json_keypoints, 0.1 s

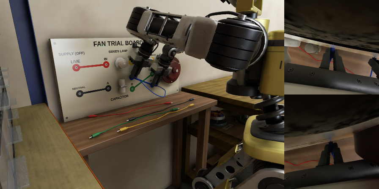R 489 -237 99, 43 1 -90, -34 -92 -17, 11. L 542 -107 165, 47 8 -88, -33 -90 -27, 11. Base. Camera -11 644 329, 54 -80 -28, -83 -55 -3
{"right": {"points": [437.5, -237.8, 207.3, 494.5, -222.8, 101.6, 483.9, -251.2, 96.4]}, "left": {"points": [485.7, -116.8, 269.9, 537.1, -120.7, 160.5, 547.4, -92.8, 168.6]}, "base": [0.0, 0.0, 0.000]}

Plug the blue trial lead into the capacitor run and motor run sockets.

{"right": {"points": [449.7, -242.2, 202.6, 509.8, -233.7, 98.6, 502.8, -252.4, 95.0]}, "left": {"points": [497.7, -119.3, 266.5, 555.2, -121.3, 160.6, 562.0, -103.0, 166.0]}, "base": [-0.2, 0.1, 0.000]}
